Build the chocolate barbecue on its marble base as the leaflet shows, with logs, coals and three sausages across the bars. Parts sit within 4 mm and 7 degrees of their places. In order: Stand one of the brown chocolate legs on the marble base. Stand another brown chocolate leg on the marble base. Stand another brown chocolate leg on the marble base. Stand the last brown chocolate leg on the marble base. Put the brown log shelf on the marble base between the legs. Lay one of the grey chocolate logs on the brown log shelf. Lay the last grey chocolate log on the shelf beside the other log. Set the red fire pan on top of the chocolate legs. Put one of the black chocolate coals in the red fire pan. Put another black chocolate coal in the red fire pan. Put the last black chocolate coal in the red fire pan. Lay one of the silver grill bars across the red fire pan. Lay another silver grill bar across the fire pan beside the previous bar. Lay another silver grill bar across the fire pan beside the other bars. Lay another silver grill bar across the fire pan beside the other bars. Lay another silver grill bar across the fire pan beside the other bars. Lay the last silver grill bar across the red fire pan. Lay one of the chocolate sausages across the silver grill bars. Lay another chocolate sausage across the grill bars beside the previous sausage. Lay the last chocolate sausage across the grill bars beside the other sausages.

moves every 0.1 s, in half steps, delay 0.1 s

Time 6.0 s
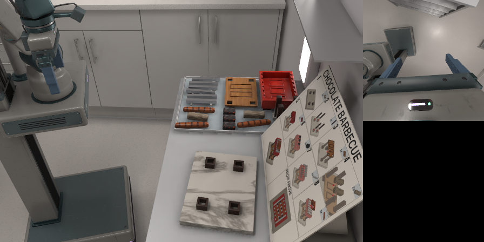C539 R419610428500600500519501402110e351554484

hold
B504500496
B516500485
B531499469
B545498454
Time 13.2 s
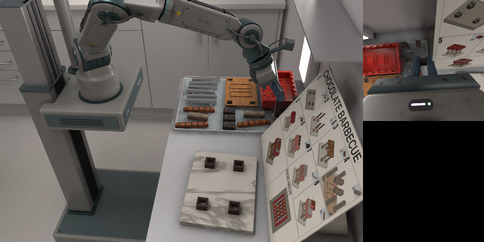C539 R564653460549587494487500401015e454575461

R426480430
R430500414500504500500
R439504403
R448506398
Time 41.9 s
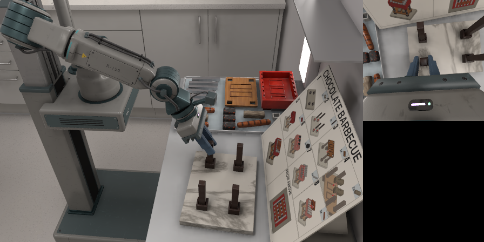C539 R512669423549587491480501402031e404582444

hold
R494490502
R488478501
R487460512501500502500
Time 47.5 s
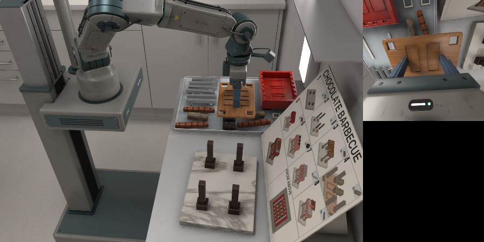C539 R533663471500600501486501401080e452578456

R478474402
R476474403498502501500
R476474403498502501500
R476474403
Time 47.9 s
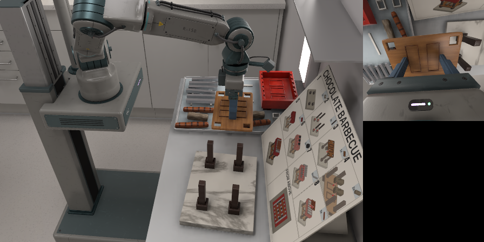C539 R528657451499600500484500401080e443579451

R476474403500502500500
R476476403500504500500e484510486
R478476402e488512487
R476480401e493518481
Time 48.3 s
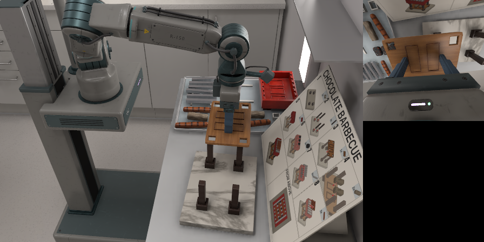C539 R523653431499600501482501402080e438581448

R476488401e494524479
R476502403500502500500e498530478
R478512409
R485522432498502501500
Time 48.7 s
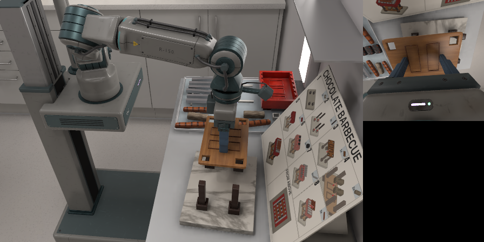C539 R518651411499600501481501402080e437586443

R490524459498502501500
R496516485
hold
hold
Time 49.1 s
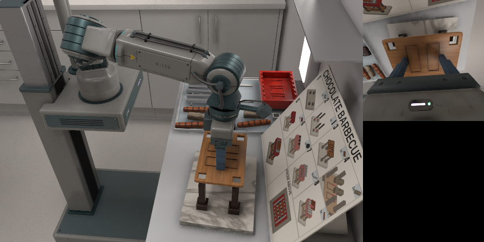C539 R516655403499600501480500402080e438591440

R500498500
R500500500
R500508500
R501516502
R501520502
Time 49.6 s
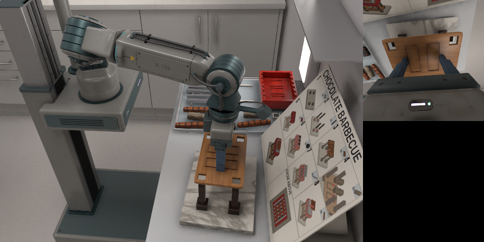C539 R516657403499600500480500402080e437591440

R501520502
R501518502
R500514500
R500508500
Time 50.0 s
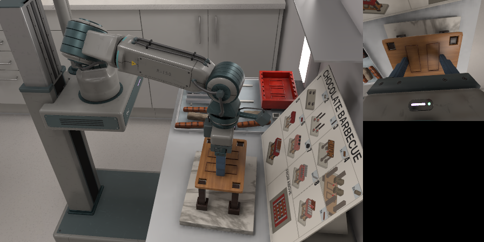C539 R517661403499600500480500402080e437592439

hold
hold
hold
R500510500
R500522500
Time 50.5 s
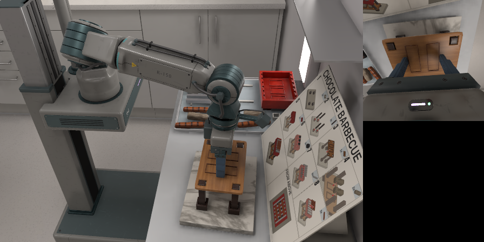C539 R517662403499600500480500402080e437593439

R500538500
R500548500
R498552501
R500548500
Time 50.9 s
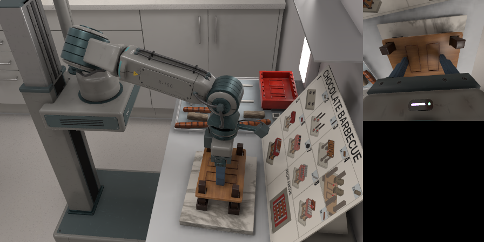C539 R517670403499600500480500402080e437596437

R500538500
R501526502
hold
hold
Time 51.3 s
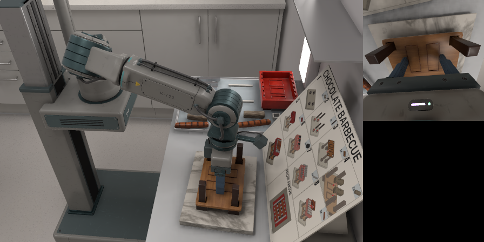C539 R517678403499600500480500402080e438599436

R500500500
hold
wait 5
R500502500500500500510
R500502500500500500509
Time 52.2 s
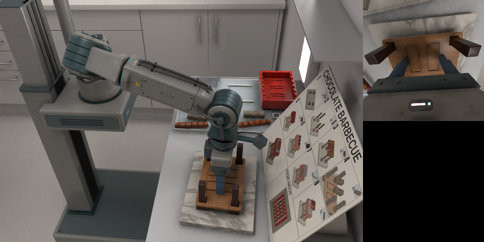C539 R517678403499600500480500402080e438599436

hold
hold
R500494500
R498478501
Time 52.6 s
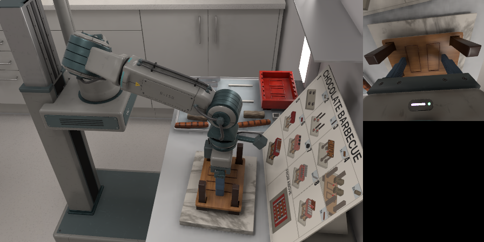C539 R516678403499600500480500402089e438599435

R497450505
R494420514500502500500
R482408530
R464416548
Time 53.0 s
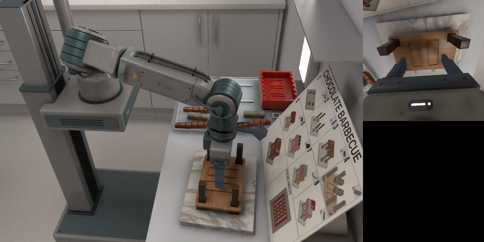C539 R516669404499600500480500402089e436595438

R450446566500502500500
R449482585
R460510601501502502460e456446535
R473520610502502501460e471452535
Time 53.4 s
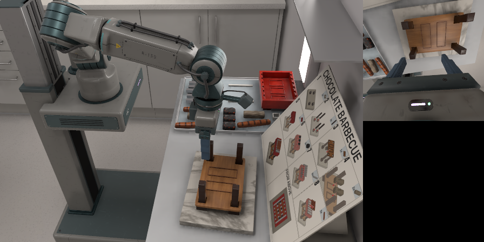C539 R507657417499600500478500402089e426582444

R482522613502502499460
R486522612502502499478
R493522612
R495520614
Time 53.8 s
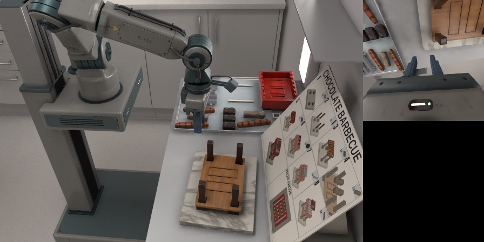C539 R503662443499600500477500403032e422571453

R495524612
R495528612
R495536607500502500500
R495544599
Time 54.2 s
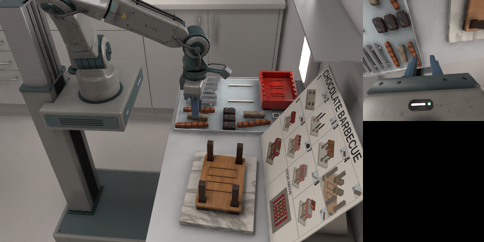C539 R502666463499600500477500403032e424567458

R493546579
R496540551502500499500
R496526524
R498512509
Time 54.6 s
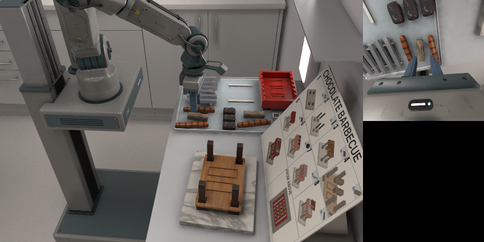C539 R501676480499600500476500403032e432566461

hold
hold
hold
hold
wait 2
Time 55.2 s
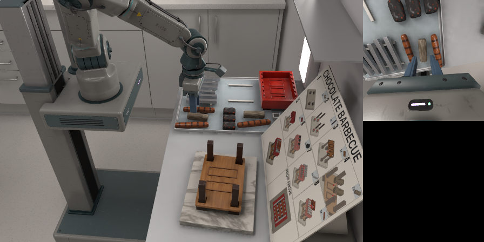C539 R501676480499600500476500403032e433566461

hold
R500508500
R500520500
R501534502
R501540502
R500536500
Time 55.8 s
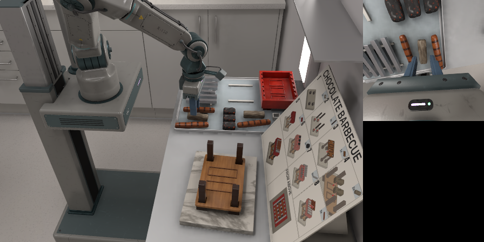C539 R501680480499600500476500403032e435567460

R500528500
hold
hold
R500500500
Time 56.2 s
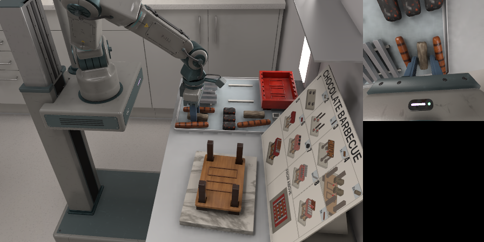C539 R501686481499600500476500403032e438570458

R500500500500500500469
hold
hold
hold
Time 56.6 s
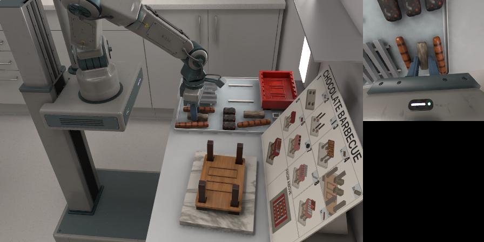C539 R501686481499600500476500403021e438570458

hold
R500500500
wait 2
R501484498
R501468489
R506452463
R510446433
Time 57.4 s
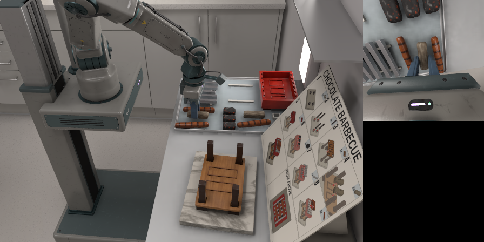C539 R501682479499600500476500403021e436569459

R514444411
R514446402500498500500
R515450400
R515452398
